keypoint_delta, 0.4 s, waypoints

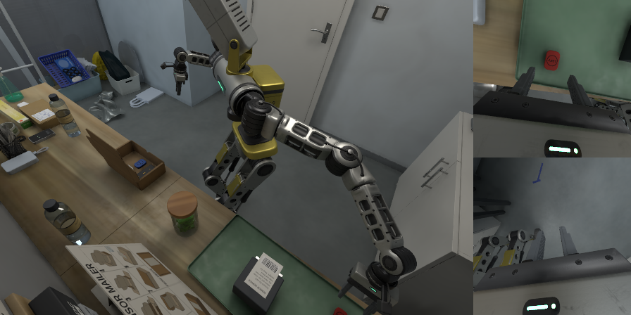R -290 713 1193, -17 98 -5, -31 0 95, 30. L 395 759 161, -19 95 -24, -78 0 63, 65. Base. Camera 1602, 5 72 69, 100 -7 0

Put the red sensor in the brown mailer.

R500499499500501500500501500 L487567478504499501491499502 B500500500
